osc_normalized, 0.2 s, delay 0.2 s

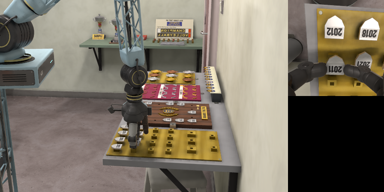R 520 -88 37, 1 4 -100, 18 98 4, 29, tips 0 -29 158, 30 108 170, 0 24 160, -30 106 170. Base. Camera 469 -1408 651, 6 95 -30, 100 -7 0

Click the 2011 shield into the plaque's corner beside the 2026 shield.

[0.138, 0.207, 0.028, 0.000, 0.000, 0.000, 0.81, 0.000, 0.000, 0.000, 0.000, 0.000, 0.000, 0.000, 0.000, 0.000, 0.000, 0.000, 0.000, 0.000, 0.000, 0.000]
